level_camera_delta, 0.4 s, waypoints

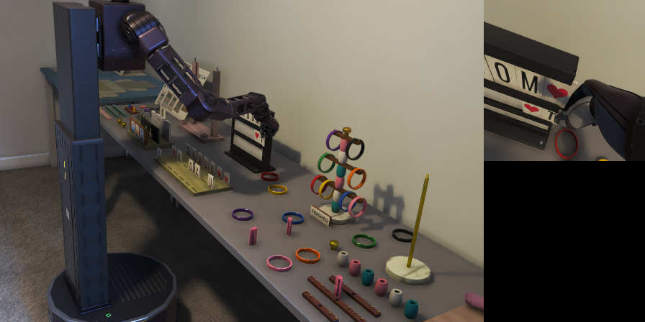R 131 589 1901, -18 92 34, 92 3 39, 0, tips 13 29 105, 14 45 106, 6 37 55, -8 35 48, -18 35 44. Base. Camera 738, 2 35 94, 100 -6 0

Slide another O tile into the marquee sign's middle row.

R510500480500500500508t500496500i499509499m500500505r500500505l501499505 B500500500
